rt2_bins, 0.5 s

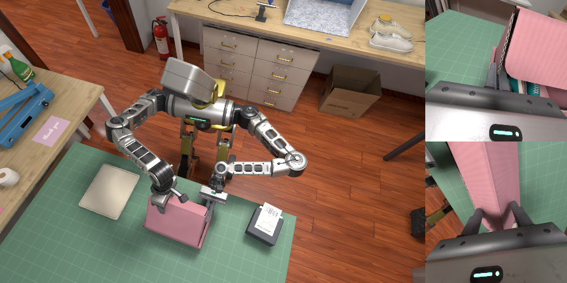R 507 -21 1022, 20 -3 -98, 97 -11 20, 63. L 518 135 950, 92 -10 -37, -10 -99 1, 2. Base. Camera 684 198 1917, -46 -10 -88, -22 98 0

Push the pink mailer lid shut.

0 128 128 128 128 128 128 125 128 128 128 128 127 128 195 128 128 128
